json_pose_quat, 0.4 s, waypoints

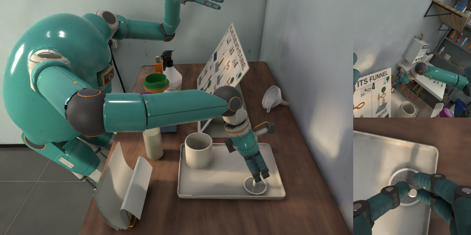R 685 -373 59, 40 -10 -91, 23 -95 20, 6, tips 0 -12 145, 12 10 146, -12 11 146. L 518 64 413, 51 -86 4, -78 -44 45, 126, tips 0 75 145, 12 -74 147, -12 -74 147. Camera 557 -866 613, -13 79 -60, 99 11 -7
{"right": {"position": [0.685, -0.373, 0.059], "rotation": [0.076, 0.969, 0.133, 0.193], "gripper": 0.006, "thumb": [0.000, -0.012, 0.145], "index": [0.012, 0.010, 0.146], "middle": [-0.012, 0.011, 0.146]}, "left": {"position": [0.518, 0.064, 0.413], "rotation": [0.493, 0.665, -0.195, 0.527], "gripper": 0.126, "thumb": [0.000, 0.075, 0.145], "index": [0.012, -0.074, 0.147], "middle": [-0.012, -0.074, 0.147]}}

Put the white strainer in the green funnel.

{"right": {"position": [0.682, -0.370, 0.081], "gripper": 0.000, "thumb": [0.000, -0.010, 0.144], "index": [0.012, 0.010, 0.145], "middle": [-0.012, 0.008, 0.145]}}
